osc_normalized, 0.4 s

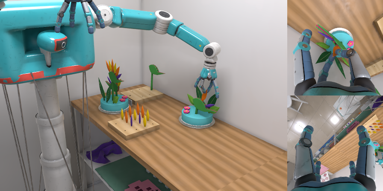R 419 21 604, 0 0 -100, 0 100 0, 126, tips 0 -73 123, 72 0 123, 0 72 123, -72 0 123. L 306 712 208, -7 0 -100, 1 -100 0, 4, tips 0 10 122, 75 0 122, 0 -7 123, -75 0 122. Base. Camera 1278 -329 738, -77 52 -37, 56 83 -1

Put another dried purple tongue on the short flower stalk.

[0.000, 0.000, 0.000, 0.000, 0.000, 0.000, -1.00, 0.000, 0.000, 0.000, 0.000, 0.000, 0.000, 0.000, 0.000, 0.000, 0.000, 0.000, 0.000, 0.021, -0.058, 0.183, 0.002, 0.015, 0.000, 0.63, 0.000, 0.041, 0.006, 0.108, 0.000, -0.071, 0.000, -0.052, -0.002, -0.108, 0.000, -0.071, 0.000, 0.000, 0.000]
